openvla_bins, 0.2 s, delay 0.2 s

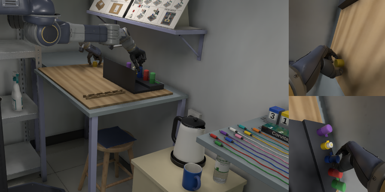R -27 -160 1721, 31 93 19, 34 -30 89, 13, tips 15 28 125, 15 67 125, 7 45 63, -10 43 56, -22 42 51. L -332 -221 1991, -15 70 70, -98 -1 -19, 26, tips 15 -18 124, 15 -75 126, 6 -43 74, -9 -40 66, -21 -39 59. Base. Camera 1368, 8 -94 -34

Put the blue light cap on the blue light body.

128 128 128 128 128 128 0 128 128 128 128 128 128 128 128 128 128 128 128 128 128 128 128 128 128 128 128 128 70 128 128 128 128 128 128 128 128 128 128 128 128 128 128 128 128 128 128
